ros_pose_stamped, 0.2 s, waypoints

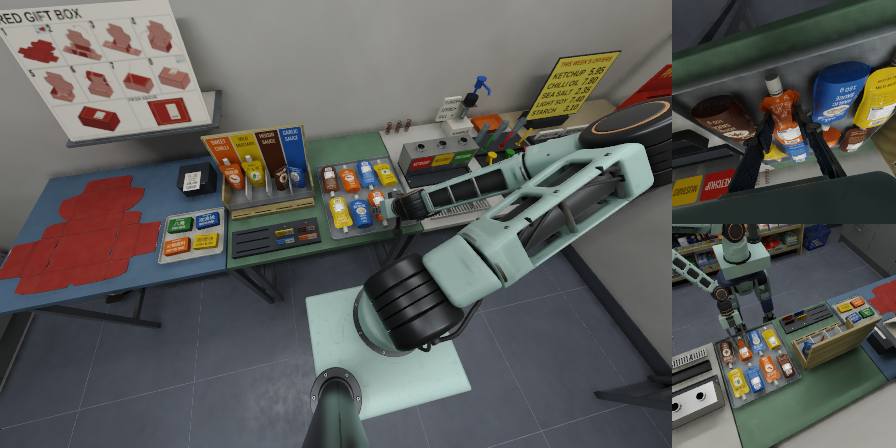R 423 -153 34, 53 1 -85, -2 100 0, 37. Base. Camera -15 121 757, 49 -10 -87, -20 -98 0
pose: {position: {x: 0.4231, y: -0.1531, z: 0.0337}, orientation: {x: -0.010, y: 0.961, z: 0.002, w: 0.276}}
gripper: {position: 0.0368}
base: {forward: 0.0000, left: 0.0000, turn_left: 0.000}

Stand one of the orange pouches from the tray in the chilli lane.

pose: {position: {x: 0.4280, y: -0.1528, z: 0.0478}, orientation: {x: -0.015, y: 0.987, z: 0.001, w: 0.162}}
gripper: {position: 0.0355}
base: {forward: -0.0001, left: 0.0001, turn_left: 0.000}
